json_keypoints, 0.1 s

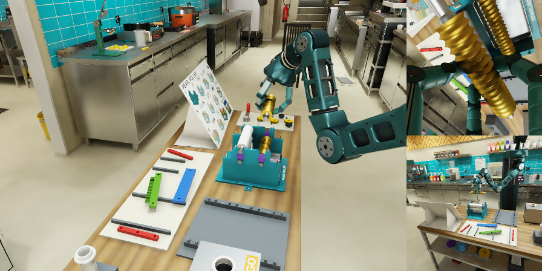R 236 -511 253, 31 -15 -94, -5 98 -17, 36, tips 0 -23 150, 30 17 153, -19 11 150. Base. Camera 554 308 603, -13 -88 -47, -99 16 -3
{"arm": {"points": [198.7, -493.0, 365.4, 236.8, -538.4, 257.3, 234.2, -482.9, 247.8], "thumb": [0.0, -22.6, 149.9], "index": [30.2, 17.4, 152.8], "middle": [-19.0, 11.0, 149.8]}, "base": [0.0, 0.0, 0.000]}

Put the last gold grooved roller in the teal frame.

{"arm": {"points": [199.0, -492.1, 347.3, 236.7, -530.3, 237.9, 234.7, -489.5, 230.9], "thumb": [0.0, -15.7, 147.1], "index": [8.0, 4.7, 143.3], "middle": [-8.5, 4.6, 143.8]}, "base": [0.2, 0.0, 0.000]}
